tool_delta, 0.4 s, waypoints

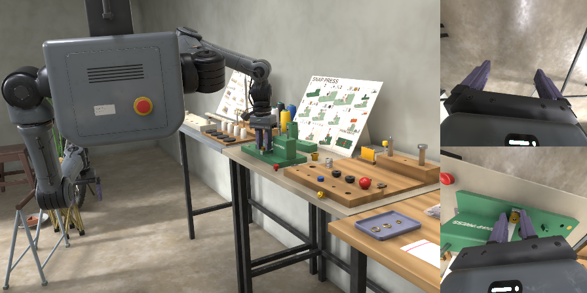R 138 415 1476, 0 100 0, -76 0 65, 28. L -583 595 1513, 0 100 0, -98 0 -19, 94. Base. Camera 1268, -2 26 96, 100 7 0

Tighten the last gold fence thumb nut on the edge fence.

R500500500500500501472 L500500500 B500500500
